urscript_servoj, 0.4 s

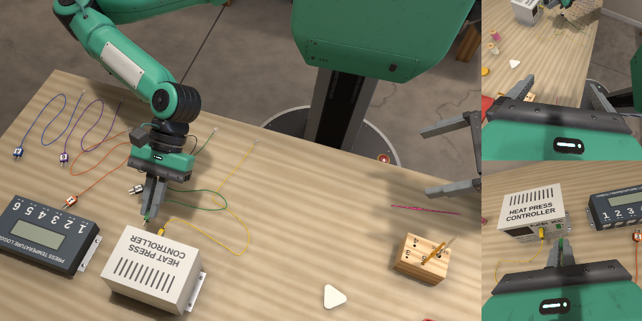R joints 50 69 -56 132 -148 73 67, 573 -326 60, 76 -6 -64, -7 -100 0, 7. L joints 46 50 -22 135 -78 83 -10, 412 141 188, 8 -74 -67, -99 -13 2, 110. Torso joints 499. Base. Camera 882 -64 814, -52 -14 -84, -27 96 0
servoj([0.8676, 1.2015, -0.9807, 2.2993, -2.5907, 1.2744, 1.1664]) # right
rq_move(239) # right
servoj([0.8016, 0.8754, -0.3849, 2.3594, -1.3616, 1.4473, -0.1765]) # left
rq_move(0) # left
set_torso([0.499])
set_base([0.000, 0.000, 0.0000])

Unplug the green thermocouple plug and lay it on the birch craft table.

servoj([0.7984, 1.2313, -0.9993, 2.3092, -2.6628, 1.2196, 1.2056]) # right
rq_move(255) # right
set_base([0.000, 0.000, 0.0002])
